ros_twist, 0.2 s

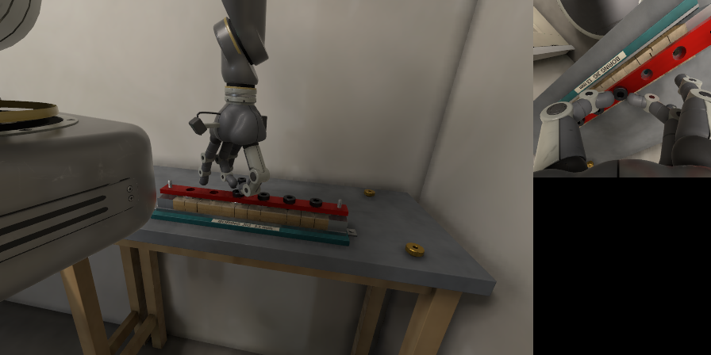R 417 0 71, 0 2 -100, 37 93 2, 20, tips 0 -25 158, 30 95 176, 0 18 160, -30 95 176. Base. Camera 15 -262 268, 85 41 -33, 45 -89 5

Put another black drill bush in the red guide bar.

twist: {linear: {x: 0.022, y: 0.013, z: 0.041}, angular: {x: 0.00, y: 0.00, z: 0.02}}
gripper: {position: 0.031}
thumb: {thumb_x: 0.000, thumb_y: -0.009, thumb_z: 0.000}
index: {index_x: 0.000, index_y: 0.072, index_z: -0.037}
middle: {middle_x: 0.000, middle_y: 0.028, middle_z: 0.000}
ring: {ring_x: 0.000, ring_y: 0.082, ring_z: -0.043}
cmd_vel: {linear: {x: 0.000, y: 0.000}, angular: {z: 0.00}}
